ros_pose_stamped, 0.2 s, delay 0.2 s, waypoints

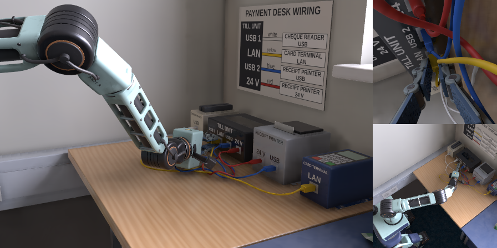R 776 120 38, 79 59 -16, -16 -5 -99, 13. Camera 245 -866 372, 40 88 -24, 91 -42 0
pose: {position: {x: 0.7758, y: 0.1199, z: 0.0380}, orientation: {x: -0.670, y: 0.360, z: -0.277, w: 0.587}}
gripper: {position: 0.0126}

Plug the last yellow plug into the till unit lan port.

pose: {position: {x: 0.7902, y: 0.1177, z: 0.0220}, orientation: {x: -0.678, y: 0.377, z: -0.270, w: 0.570}}
gripper: {position: 0.0004}
